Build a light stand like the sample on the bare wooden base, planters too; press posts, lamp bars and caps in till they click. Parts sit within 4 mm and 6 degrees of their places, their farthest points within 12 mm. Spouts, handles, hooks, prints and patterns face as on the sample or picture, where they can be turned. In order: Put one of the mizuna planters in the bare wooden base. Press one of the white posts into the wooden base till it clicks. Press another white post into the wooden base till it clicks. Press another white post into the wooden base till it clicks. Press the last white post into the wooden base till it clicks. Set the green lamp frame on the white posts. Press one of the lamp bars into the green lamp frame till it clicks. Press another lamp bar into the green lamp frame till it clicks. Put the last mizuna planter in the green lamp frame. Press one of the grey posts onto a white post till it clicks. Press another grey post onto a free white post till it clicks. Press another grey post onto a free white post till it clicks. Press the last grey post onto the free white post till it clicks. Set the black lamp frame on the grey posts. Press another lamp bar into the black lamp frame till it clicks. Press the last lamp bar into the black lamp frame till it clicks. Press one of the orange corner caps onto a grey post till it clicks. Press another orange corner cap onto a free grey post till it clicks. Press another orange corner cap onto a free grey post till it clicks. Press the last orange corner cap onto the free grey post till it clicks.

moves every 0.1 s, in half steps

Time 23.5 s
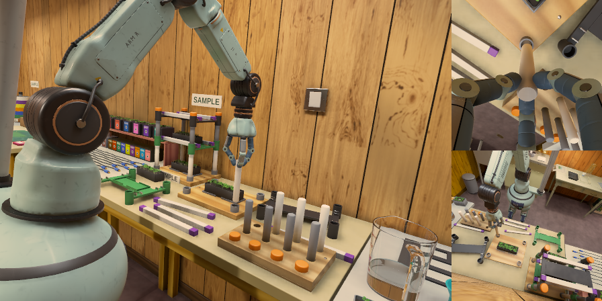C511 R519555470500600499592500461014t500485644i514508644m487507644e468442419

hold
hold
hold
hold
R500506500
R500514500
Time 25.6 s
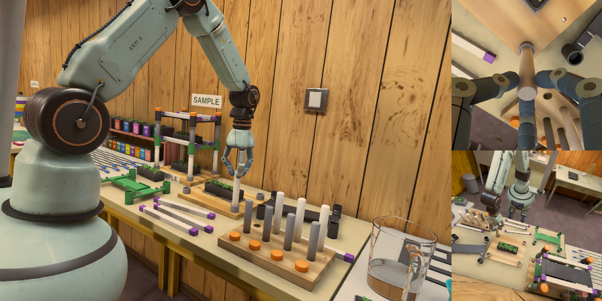C511 R519562469501600500592499461020t500482644i516509644m485509644e471445421

R513450482t500500499
R521458471i501500500m499501500
R530474462t500497501i503501501m497502501
R536488454t500495502i504502502m496502502
R545496441t500495502m496502502
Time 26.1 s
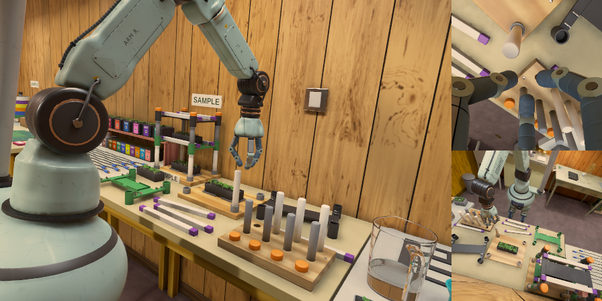C511 R525553461501600500592500461025t500480645i518511645m483510645e470441415

R553498427i503501501m497502501
R558500421t500498501i502501501m498501501
R561502421
R556504427m499500500
R549506437m499500500
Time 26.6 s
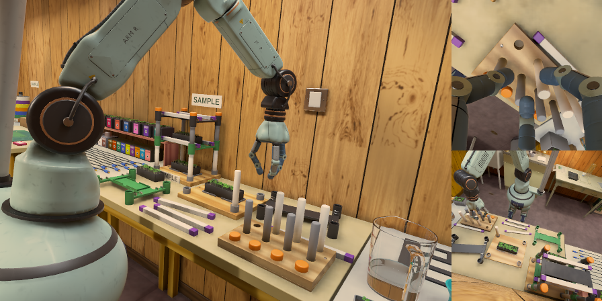C511 R540553441500600501592500461032t500476646i521512647m479512647e476442408

R538514448
R527524463
R518538479
R508550489
R502550497
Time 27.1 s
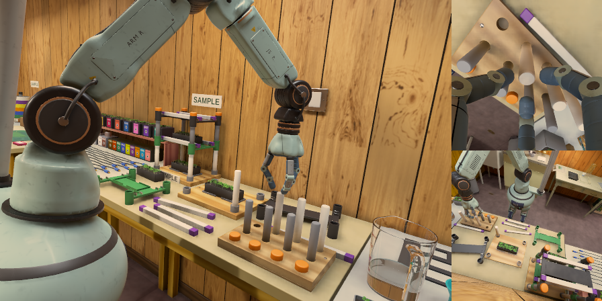C511 R547561432500600500592500461032t500476646i521512647m479512647e483445407

R500540500
R499522502
R499508502
hold
hold
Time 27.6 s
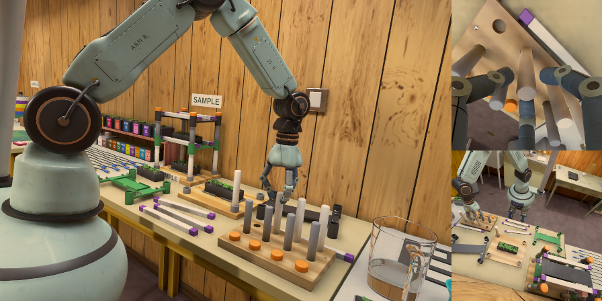C511 R547567432500600500592500461032t500476646i521512647m479512647e485448408

Rt500511500i490495500m509495500
R498500499t500506498i491495497m509495497
Rt500503500i496498500m504498500
Rt500501500i499499500m501500500
R500498500t500512495i485492492m515492492
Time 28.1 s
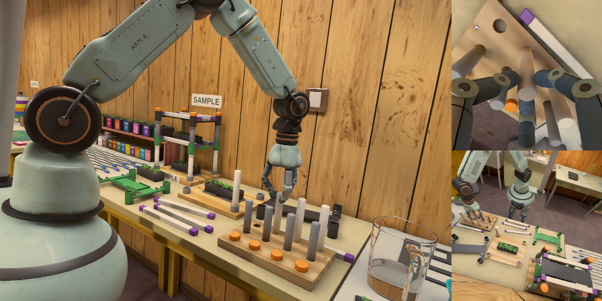C511 R547567432500600500592500461019t500483646i515509647m485509646e485448408

Rt500522488i472484481m527485481
R500494500t500526483i467481473m532481473
R500488500t500525485i468482474m531482475
R500468500t500524485i469483475
R499448504
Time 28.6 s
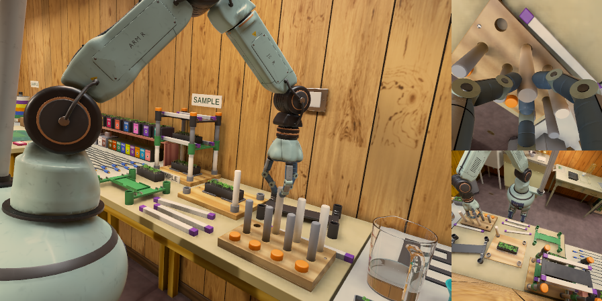C511 R547562432500600500592500461014t500486645i513507645m486507645e484446407

R493442517
R485448534499500502500
R480464547
R475482558
R467492575
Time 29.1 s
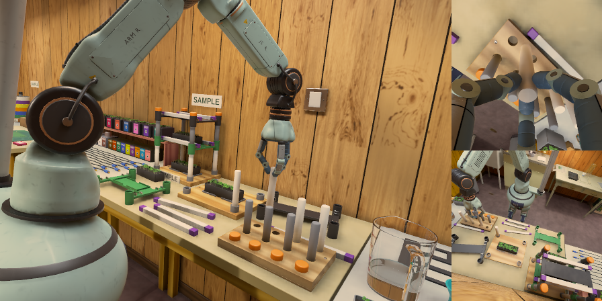C511 R542552444500600499592500461014t500486645i513507645m486507645e477443409

R460494592
R454496600
R454496603
R456496601
R454496603
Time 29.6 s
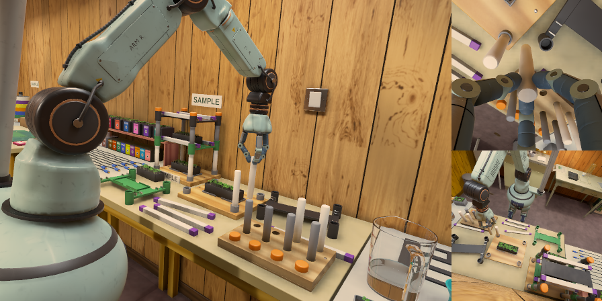C511 R530550471500600499592499461014t500486645i513507645m486507645e474445419

R454496603
R454498600502500501500
R454498600
R456498601
R454498603
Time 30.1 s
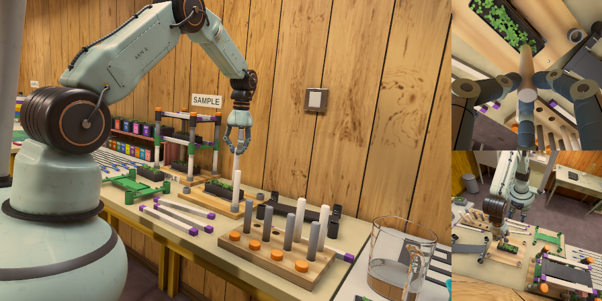C511 R517550499500600499592500461014t500486645i513507645m486507645e471453433

R454498603
R456498601
R456498601
R455500599
R459502594i469483474m531484475
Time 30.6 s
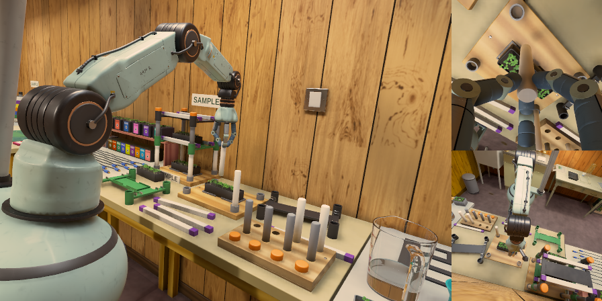C511 R505549527500600499592500461014t500486645i513507645m486507645e467469449

R466506577
R475512558
R483524537
R491534523t500524485i468482474m532483475
R496524512
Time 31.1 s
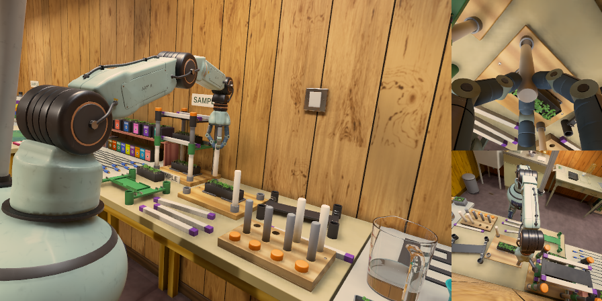C511 R499555539500600499592500460014t500486645i513507645m487508645e465486459

hold
hold
hold
R500508500501500498500
R498516499501500496500
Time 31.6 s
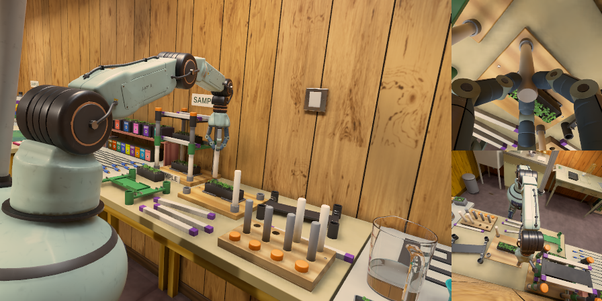C511 R499557539501600500592499460014t500486645i513507645m487508645e465486459

R498524499
R499528502
R502530501
R500530500
R500530500
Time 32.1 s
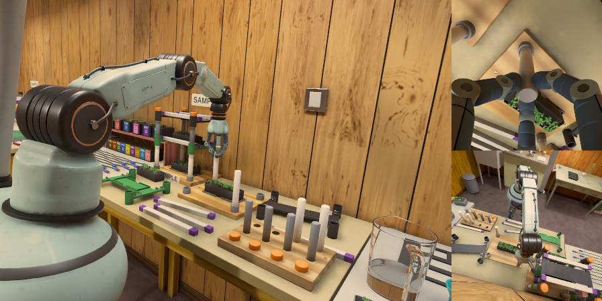C511 R499564539502600500592498460014t500486645i513507645m487508645e465487460

R500530500
R498540499
R500548500
R500548500
hold
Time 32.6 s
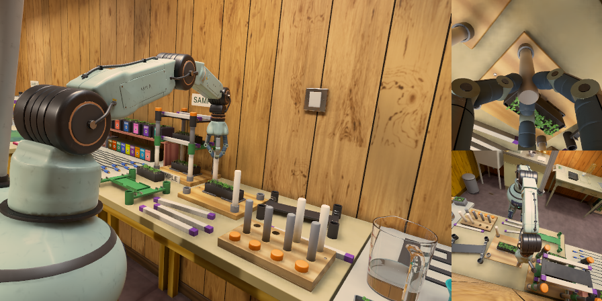C511 R499565539503600502592498460013t500487644i513508644m487508644e465487460

hold
R502522501t500518490i475485483m524485484
R502502501t500506497i491494496m509494496
R502498501t500499500i500501500m500501500
R501496498t500498500i502502500m498502500
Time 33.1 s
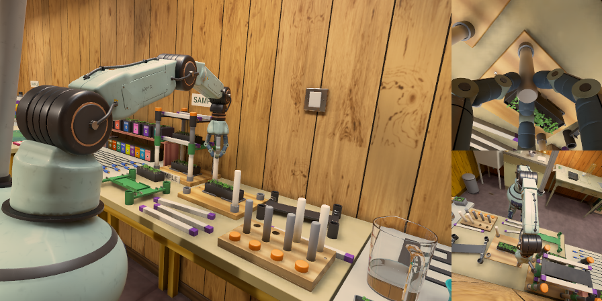C511 R499564539502600500592498460018t500484645i515508645m485509645e465487460

R502478497t500497499i503502499m498502499
R505456494
R510450480i501501500
R518458466t500500501i502501501m499501501
R523474455t500497502i503502502m497501502
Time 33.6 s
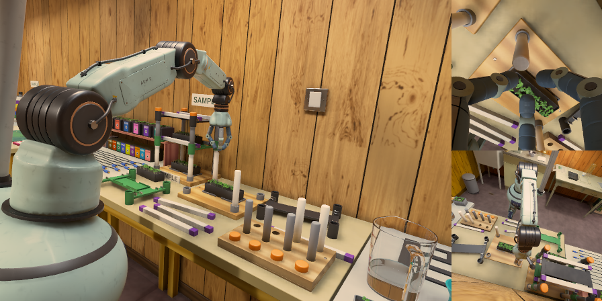C511 R502554533502600500592498461024t500481644i518510645m483510645e466479456

R527488446t500496502i503502501m497502502
R536496430t500496501m497501501
R544498416t500497501
R549498407499500502500i501501501
R549500407
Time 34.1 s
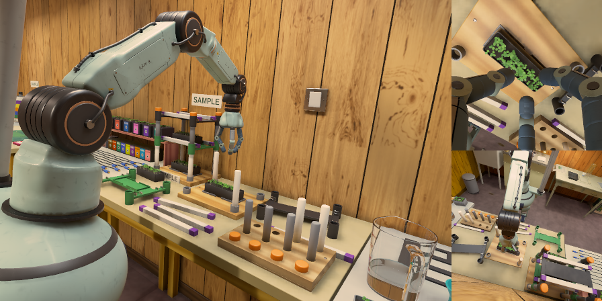C511 R513553512501600500592499461031t500476646i521512647m480512646e469463443

R549500407m499501500
R549500407t500499500
R547500408
R547502408
R547500408
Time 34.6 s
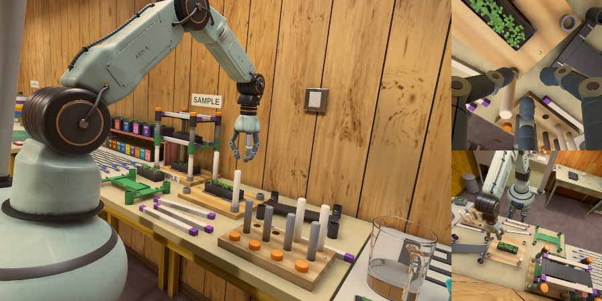C511 R526553487501600500592499461033t500475646i521513647m479513646e473452430

R549500407
R549500407500500500500
R549502407
R549500407
R550500405
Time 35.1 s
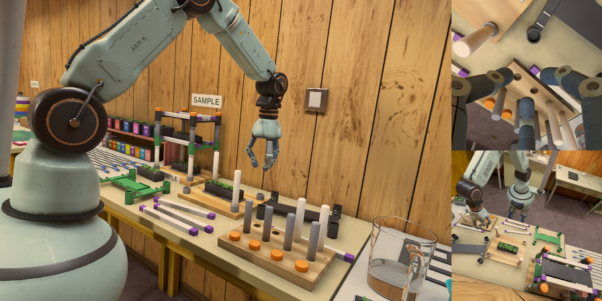C511 R539553461501600501592500461033t500475646i521513647m479513646e477447418

R549500407
R549500407499500502500
R549502407
R549502407
R545502414
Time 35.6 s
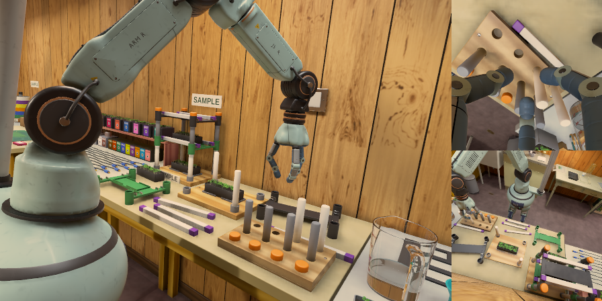C511 R553553436500600501592501461033t500475646i521513647m479513646e483446408

R541502424
R533510438
R523522455
R513540472
R508550486
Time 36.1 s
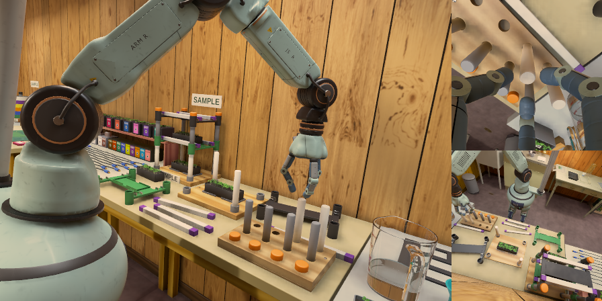C511 R559560423499600501592501461033t500475646i521513647m479513646e489449403

R502552494
R501544498
R500526500
hold
hold
hold
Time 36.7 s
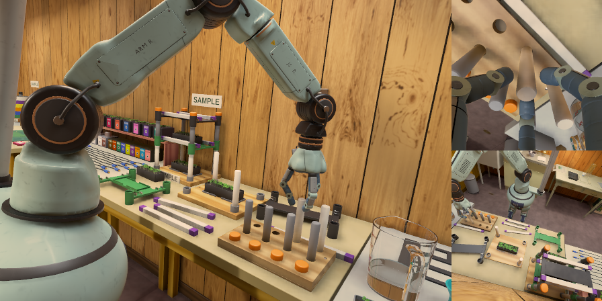C511 R560567422500600500592500461033t500475646i521513647m479513646e493452404

R499498502t500511500i491494499m509494500
R499496502498500499500
Rt500503499i494496498m504497499
Rt500511494i483490491m516491491
R500498500t500521487i472484480m527485481
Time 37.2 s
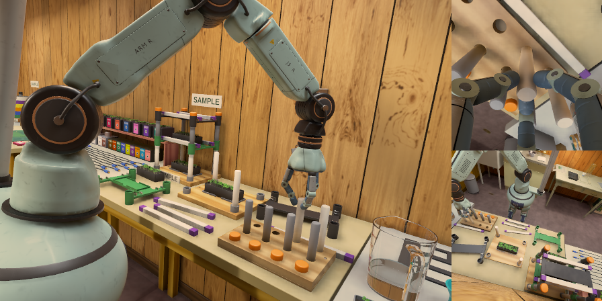C511 R560567422500600500592500461017t500483646i514507646m485508646e492452405

Rt500526484i468482475m531483476
R500494500i468482474m531483475
R500488500t500525484
R500470500
R498452503t500525485m531483475
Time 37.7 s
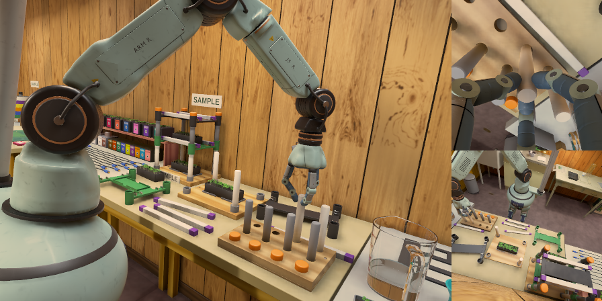C511 R560563422500600500592499461014t500485645i513507645m486507645e491450404

R497444515500498500500
R495446531
R492464544500496500500
R491480553500494500500
R488490568500494503500
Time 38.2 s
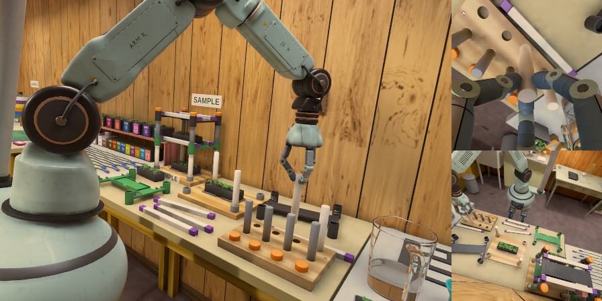C511 R558552431501600500593499464014t500485645i513507645m486507645e486447406

R483494584500492503500
R482496596500492500500
R483496601501492498500
R483496601500490500500
R483496601500490500500
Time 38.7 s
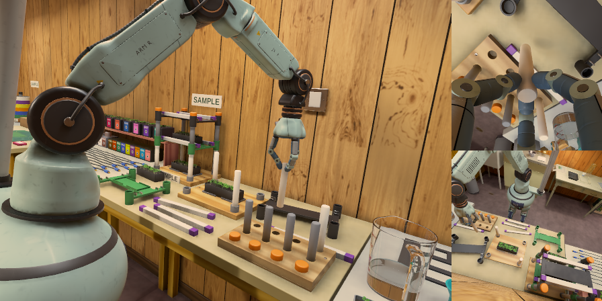C511 R553550457500600499596499471014t500485645i513507645m486507645e485452417

R480498602502490501500
R480496602503490500500
R481496600501490498500
R481496600500490500500
R483498594502492501500
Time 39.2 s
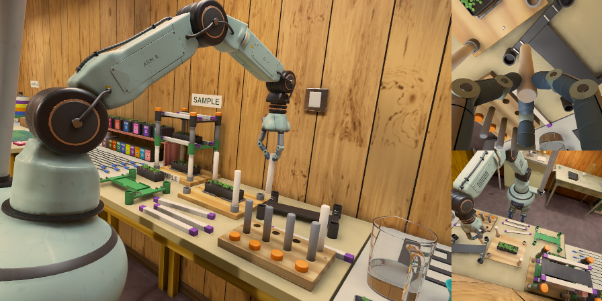C511 R548549484500600499598499480014t500485645i513507645m486507645e485462430

R485500585502492501500
R488506568
R492516551501496498500
R494526535501496498500
R497532520
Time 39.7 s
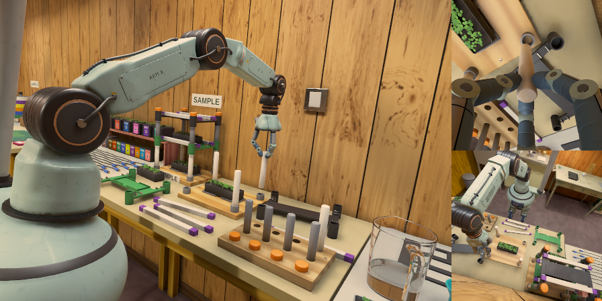C511 R545552502501600499599499485014t500485645i513507645m486507645e486474440

R498522509
Rt500524486
R500500500
hold
R500502500
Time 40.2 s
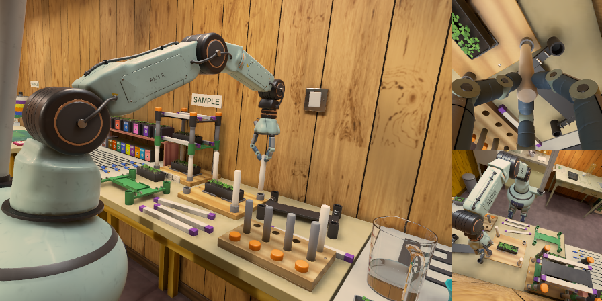C511 R545555503501600500599499485014t500485645i513507645m486507645e486476441

R500508500501500498500
R502516501
R500524500t500523486i469482475m531484476
R499530502
R499530502
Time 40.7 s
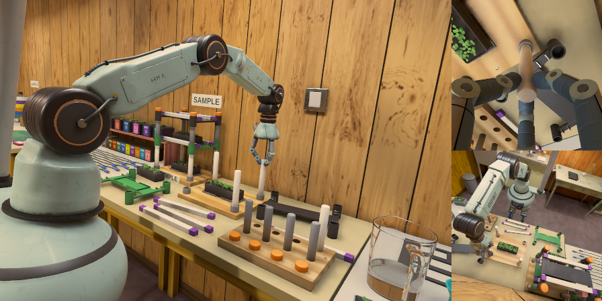C511 R545560503501600500599499485014t500485645i513507645m486507645e487477441

R500528500501500498500
R500528500
R500530500
R500540500
R500550500t500524485i468482474m531482476
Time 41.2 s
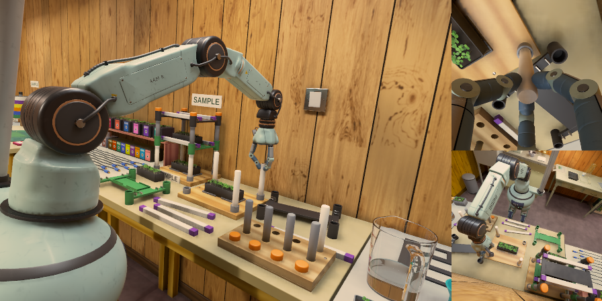C511 R545564503503600501599498485014t500486644i513507645m487508644e487478442

R500550500
hold
hold
R500524500t500513494i482490490m517490490
R500504500t500500501i499500500m501500500
R502500501t500498500i501501500m499501500
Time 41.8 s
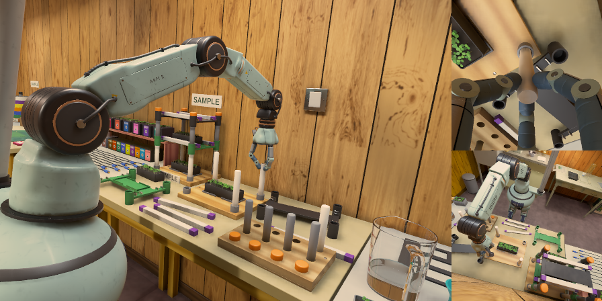C511 R545564503502600501599498486016t500485645i514508645m486508645e487478441

R500498500t500496499i503502500m498501500
R502476497m498501500
R504454491
R509450474t500499500i502501500
R512460457t500499501m499501500
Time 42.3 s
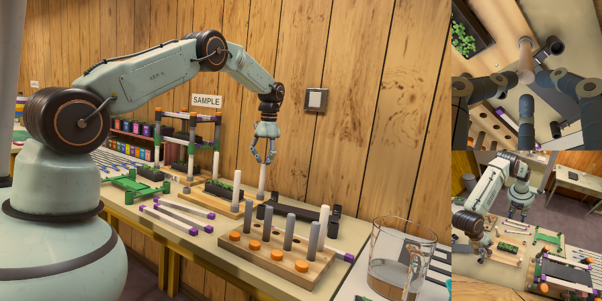C511 R546557500502600501599498486023t500481644i517510645m483510645e486473439

R517476443t500497502i503502501m497502501
R521488431t500496502i503502501
R527496413m497502501
R532500399499500502500t500498501i502501501m498501501
R532500395t500498501
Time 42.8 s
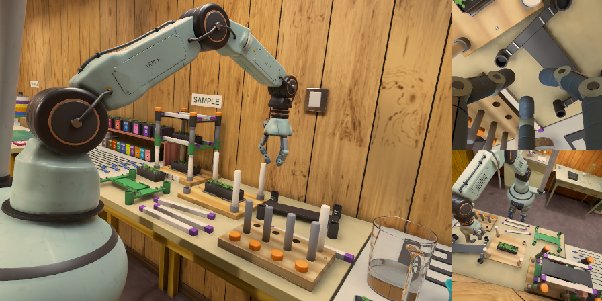C511 R552553480501600501599499486031t500477646i520512646m480512646e487462428

R532500392
R532500392
R532500392
R534500393
R532502395
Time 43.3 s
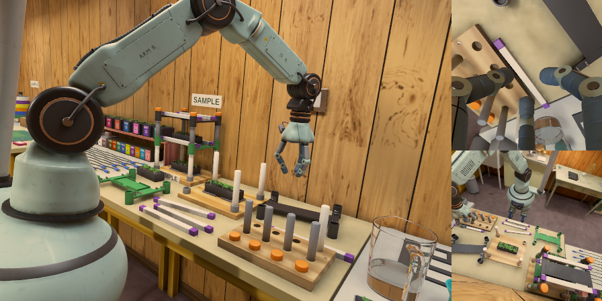C511 R561553450501600501599499486033t500476647i521512647m479512646e490454414

R532500395499500502500
R531500394
R531502396
R529504402
R524510421
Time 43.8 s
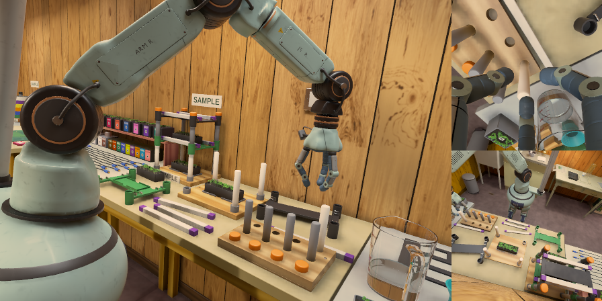C511 R569553422500600501599500486033t500476647i521512647m479512646e494453403

R517518443
R510536465
R507550480
R503554492
R501546498
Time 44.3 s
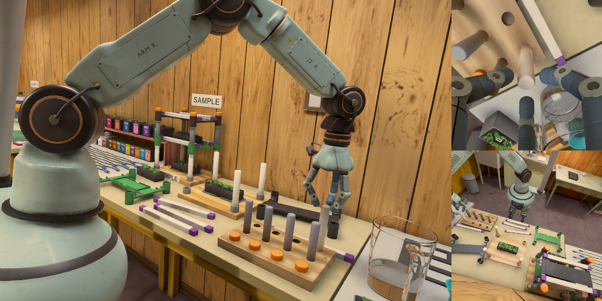C511 R572563413500600501599500486033t500476647i521512647m479512646e499457400

R499528502
hold
hold
hold
R500498500t500511500i491495500m509495500
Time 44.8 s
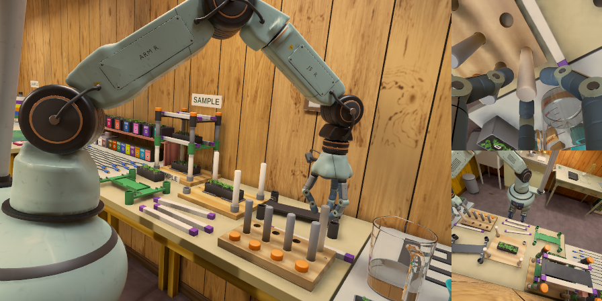C511 R572567413500600500599500486032t500476647i521512647m479512646e500458400

R498496499497498500500t500507497i491495496m508495496
R498496499t500504500i497498500m503498500
R500498500500500500500m500500501
Rt500511496i488493494m512494495
R501498498t500522488i474485482m526485483
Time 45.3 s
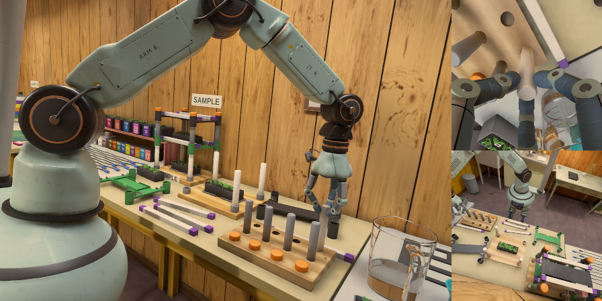C511 R572566413500600500599500486016t500484646i514508646m486508646e499458400

R500494500t500527482i467481473m532482473
R500488500t500525484i469482475m531482475
R499468502
R498450503i469482475
R486442512500498500500
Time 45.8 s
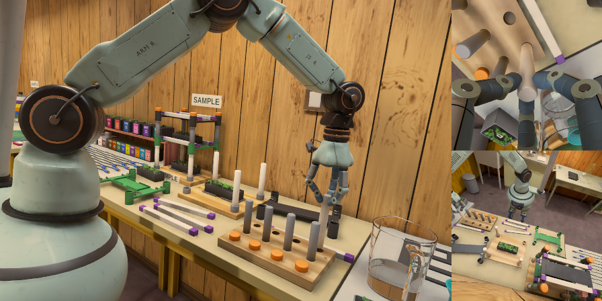C511 R571558413500600500599500486014t500486645i513508645m487507645e497455400

R472446524
R455452541500496500500
R441458556500496500500
R432458566499496502500
R428458568500494503500
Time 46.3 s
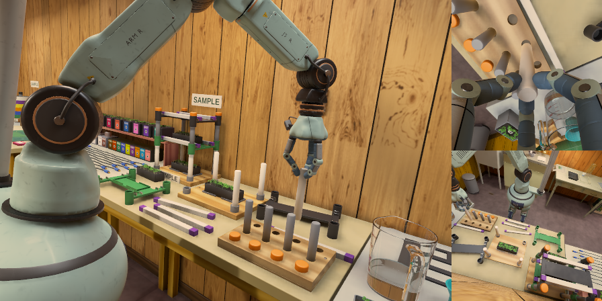C511 R557546427500600499599500490014t500486645i513508645m487507645e484445403

R428458568502494501500
R425458569500494500500
R425458569500494500500
R426458570500494503500
R426458570500494503500
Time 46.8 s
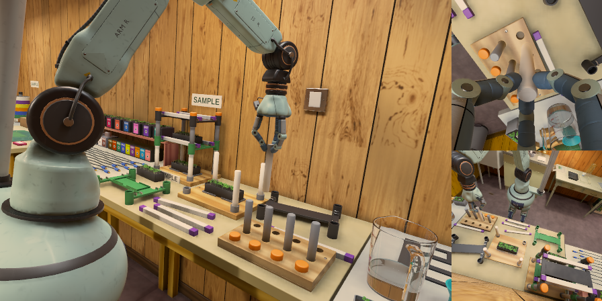C511 R537534446500600499600500496014t500486645i513508645m487507645e469437406

R426460570
R426460570502496501500
R424464570502494501500
R422476572502494501500
R422490572500494503500
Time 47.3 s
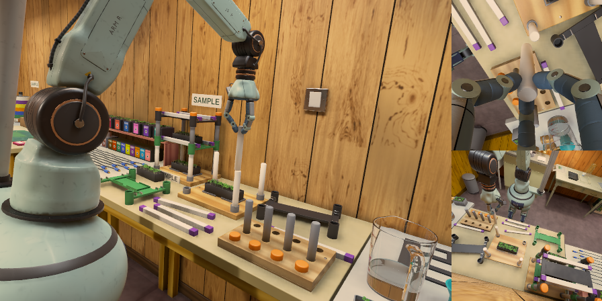C511 R516526465501600500600499501014t500486645i513508645m487507645e458433407

R425512572500494503500i468482475m531483475
R425532572500494500500
R426544570500494500500
R429548567502494501500
R429550567502494501500
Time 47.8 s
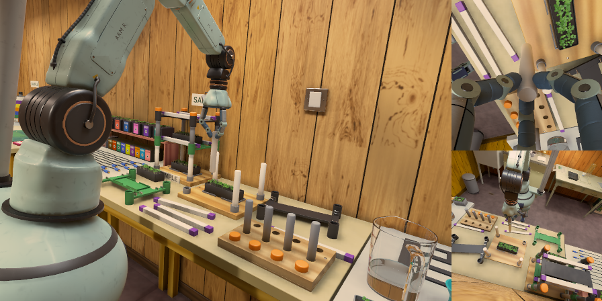C511 R496535484501600499600500506014t500486645i513508645m487507645e456436416

R430550565502494501500
R427550566
R430550565502496501500
R435548562502494501500
R444544553
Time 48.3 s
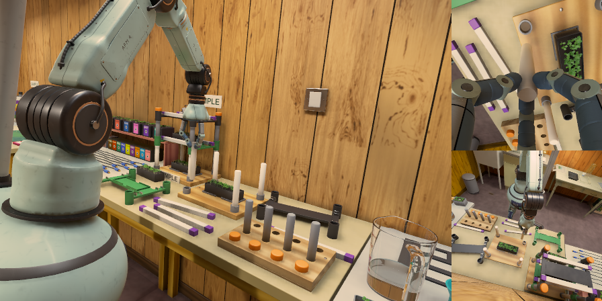C511 R477549501500600499599500511014t500486645i513508645m487507645e453442429

R461542536502496501500
R479538519
R491524506
hold
hold
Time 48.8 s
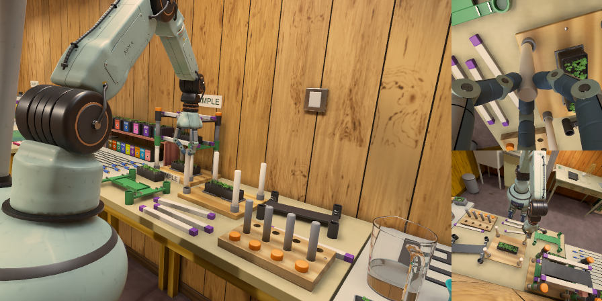C511 R473555505500600500599500512014t500486645i513508645m487507645e452446435

hold
R502506504500500497500
R504516505498500496500
R502526504
R502532501
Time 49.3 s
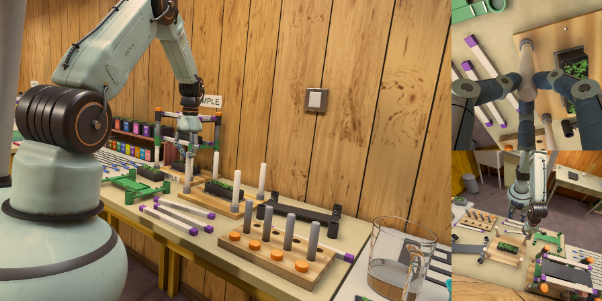C511 R473560506501600499599499512014t500486645i513508645m487507645e452448437

R500536500
R500536500
R500536500t500524485m532483474
R500540497t500525484m531482475
R500540497
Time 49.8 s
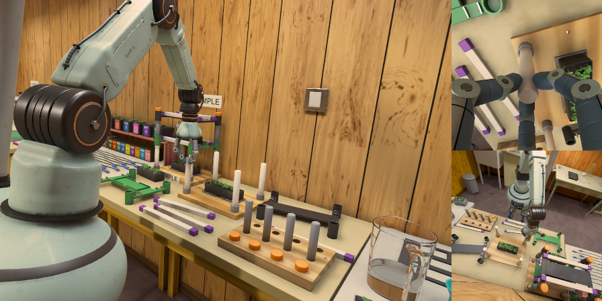C511 R473564506502600500599498512014t500487644i513508644m487508644e453450439

hold
hold
R501518498t500518490i475485483m524486484
R500502500t500507497i491494496m509495496
R502500501t500499500i500501500m500501500
R500496500t500498500i502502500m498502500
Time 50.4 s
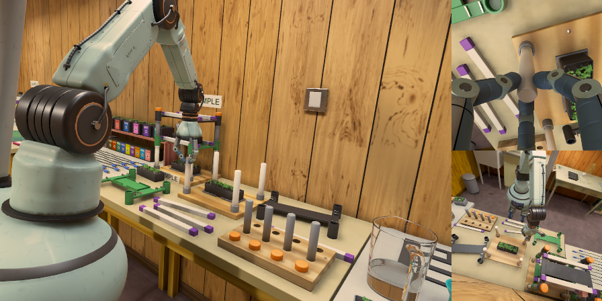C511 R473564506502600499599499512016t500484645i514508645m485508645e453450439

R500480500t500496500i504502500m497502500
R496462502500498500500t500482501i516509501m484509501
R485454504500494500500t500469501i526515501m474515501
R474458505500490500500t500463501i532518501m468518501
R468472506500486500500
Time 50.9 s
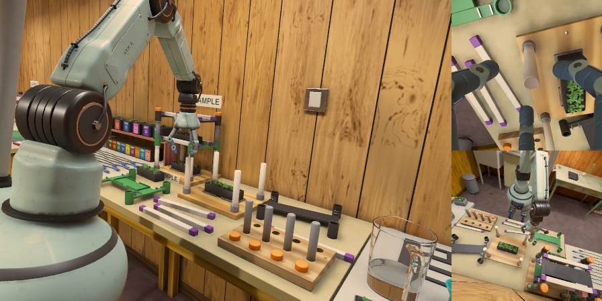C511 R470555506502600499599498517076t500453647i539523647m461522647e451446435

R464486508500486500500m487508500
R459500509500484500500m495503500
R453512510499480502500
R445526511499478502500
R438536514500476500500
